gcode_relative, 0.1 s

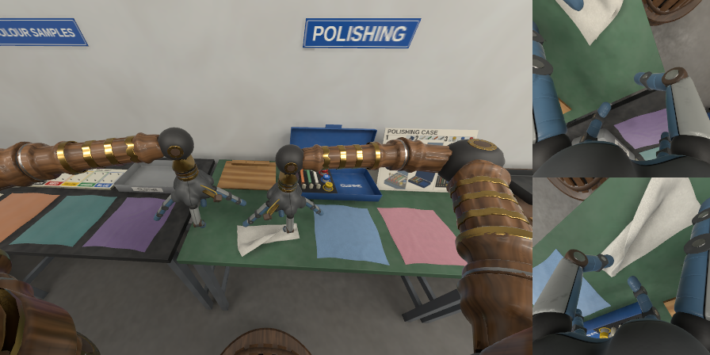R 519 -46 926, -1 0 -100, 98 21 -1, 44, tips 0 -32 178, 143 0 160, 0 31 178, -145 0 158. L 503 246 978, 0 0 -100, -97 -25 0, 70, tips 0 45 179, 146 0 158, 0 -44 179, -146 0 158. Base. Camera 121 5 1494, 75 3 -66, 4 -100 0

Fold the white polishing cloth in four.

T1 G91 G1 X0.0 Y0.0 Z0.0 A0.0 B0.0 C0.0 S44.2
T2 G91 G1 X0.0 Y0.0 Z0.0 A0.0 B0.0 C0.0 S69.4
